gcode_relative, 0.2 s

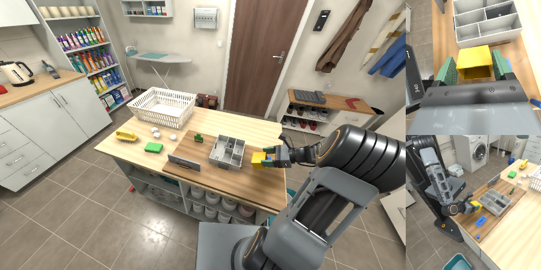R 444 -104 143, 29 80 -53, 94 -33 2, 69. Base. Camera 22 171 675, 72 4 -69, 6 -100 0

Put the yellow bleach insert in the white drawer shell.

G91 G1 X3.7 Y17.6 Z9.9 A-7.0 B2.7 C0.4 S59.7
